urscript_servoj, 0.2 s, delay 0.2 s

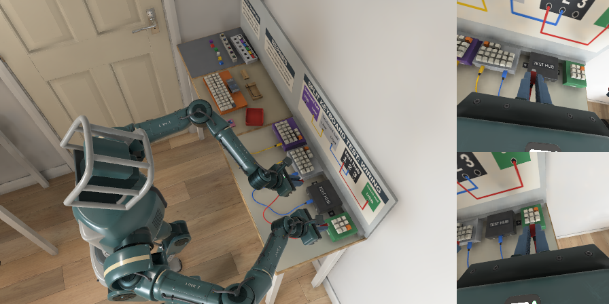R joints 109 37 -123 92 51 -41 -103, 660 -195 146, 77 6 -64, 7 -100 0, 12. L joints 101 4 -113 76 53 -65 -88, 644 -9 145, 76 6 -64, 8 -100 -1, 12. Torso joints 389. Base. Camera 252 -580 1406, 12 52 -85, 96 -28 -3
servoj([1.8994, 0.6455, -2.1553, 1.6072, 0.8949, -0.7152, -1.7905]) # right
rq_move(228) # right
servoj([1.7715, 0.0762, -1.9718, 1.3342, 0.9322, -1.1290, -1.5288]) # left
rq_move(228) # left
set_torso([0.389])
set_base([0.000, 0.000, 0.0000])

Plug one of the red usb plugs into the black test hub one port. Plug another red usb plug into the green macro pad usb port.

servoj([1.7325, 0.5911, -2.1404, 1.5049, 0.7250, -0.6666, -1.6792]) # right
rq_move(254) # right
servoj([1.6343, 0.0100, -2.0181, 1.2007, 0.8321, -1.0562, -1.4859]) # left
rq_move(254) # left
